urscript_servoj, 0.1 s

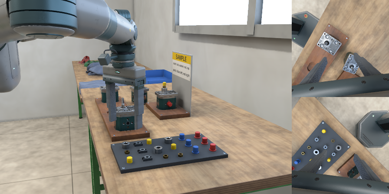R joints 106 64 -111 128 92 -80 28, 464 -331 93, 0 1 -100, -58 82 1, 95. L joints 99 40 -94 111 -83 89 23, 559 184 148, -1 0 -100, 74 68 0, 95. Torso joints 721. Base. Camera 310 -1114 368, 26 93 -25, 96 -27 -1
servoj([1.8555, 1.1243, -1.9332, 2.2426, 1.6002, -1.4035, 0.4801]) # right
rq_move(66) # right
servoj([1.7267, 0.7011, -1.6389, 1.9372, -1.4436, 1.5616, 0.4021]) # left
rq_move(66) # left
set_torso([0.721])
set_base([0.000, 0.000, 0.0000])

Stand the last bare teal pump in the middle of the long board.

servoj([1.7906, 1.1510, -1.9628, 2.2389, 1.5166, -1.3619, 0.4278]) # right
servoj([1.7138, 0.6583, -1.6223, 1.8053, -1.4466, 1.5771, 0.0887]) # left
set_base([0.000, 0.000, -0.0004])
